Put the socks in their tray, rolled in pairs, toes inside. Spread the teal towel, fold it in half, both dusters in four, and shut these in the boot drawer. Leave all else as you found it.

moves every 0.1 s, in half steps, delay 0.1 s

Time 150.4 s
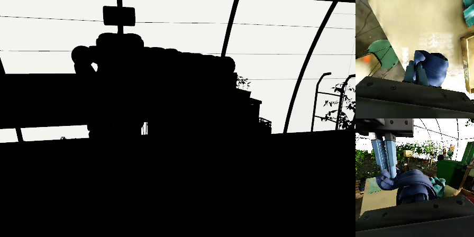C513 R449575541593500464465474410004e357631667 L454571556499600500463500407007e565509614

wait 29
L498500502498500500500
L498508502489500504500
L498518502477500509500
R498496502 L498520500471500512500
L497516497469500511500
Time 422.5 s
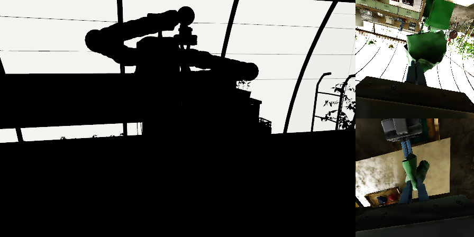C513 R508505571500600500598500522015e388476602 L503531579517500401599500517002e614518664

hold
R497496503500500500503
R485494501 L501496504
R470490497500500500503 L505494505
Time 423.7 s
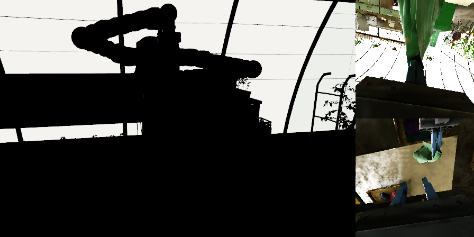C513 R487503566504600495596497528040e367473607 L509530580509505401599495509002e623514671

R468512495487480485500 L511496505522530486500e543450547
R468514495485480484500 L511498505520528486500e539450544
R470520497485478484500e454554512 L511498505519528488500e531446542
R469524499485478486500e456556513 L511498505521530488500
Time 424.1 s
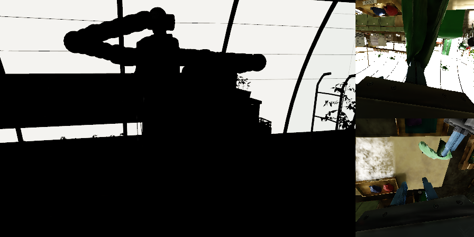C513 R480506564518597485588490546040e351482611 L511530581487522403597484484002e634499684

R471528500485478486500 L511498505522530486500
R471532500485478484500 L513498505522530486500
R473534500487478485500 L513498505520528486500
R473538500485478484500 L516496504520528486500
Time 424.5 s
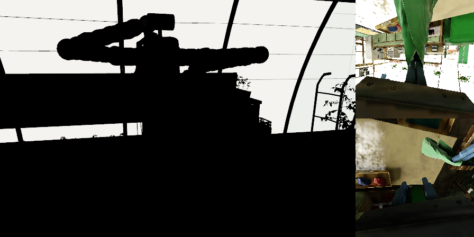C513 R475512564530593479580487559040e342488615 L514530581472536411591480464002e638490690

R475542502485480484500 L515498506522528486500
R474546504485480484500 L517498506522530486500
R478548507485478486500 L517496506522530486500e478394505
R478552507485478486500 L518496504520528486500e473398500
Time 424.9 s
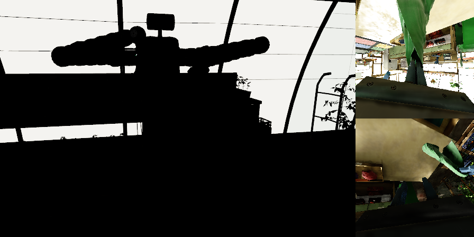C513 R469523564545586475567486573040e327501624 L518530582458553427577479440002e639467697

R480550506487480487500 L516496504519526488500e464398494
R484546507489484487500 L516498504517522489500e461412489
R488548508489484487500 L518496502515520489500e472444487
R488554509489482487500 L519496504517524488500e491498486
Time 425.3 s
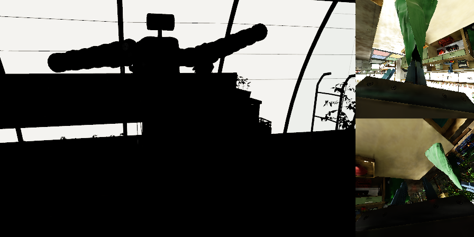C513 R466533565555579474556488582040e321507629 L521530582451564441565481426002e634452698

R489562512487480487500 L521498507520528486500e504534482
R489570512487478487500 L523498507521528488500e507550479
R491576514485478486500 L525496508521530488500e502546474
R492578517485478484500 L525496508521530488500
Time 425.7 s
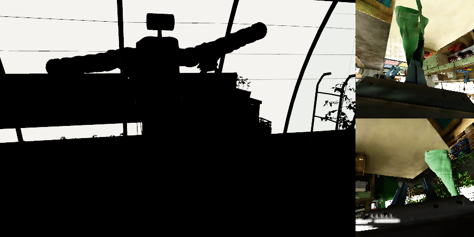C513 R463548567567570477540492591040e312517638 L526530582448577462547488413002e635456697

R494582519485478484500 L525494506520530486500
R494584517485478484500e494546519 L526494504520530486500
R496576518487482487500 L524494503517526488500
R500542510492490492500 L514494503510514494500
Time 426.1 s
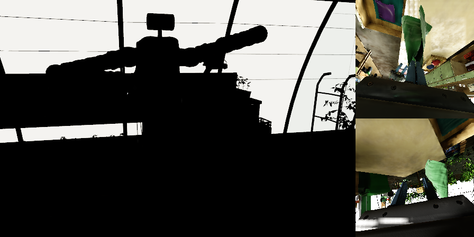C513 R461566570578559481524499597040e309526644 L532529583450585485526498403002e633459692

R501514506
R503496505
L503498505500500500500
hold
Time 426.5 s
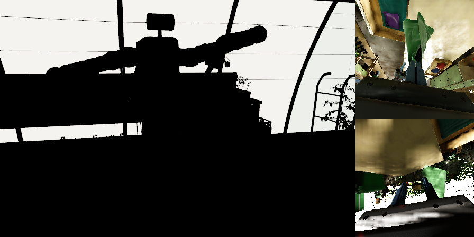C513 R461570571580557482521501598040e308527645 L533529583451587489522500402002e633459691

L502498502
R503498503
L502498502
hold
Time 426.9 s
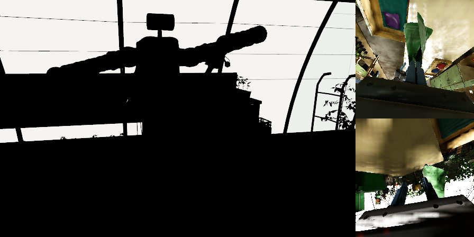C513 R461570571580557482522500598040e309527645 L533529583451587489522500402002e633459691

hold
R502496502
hold
hold
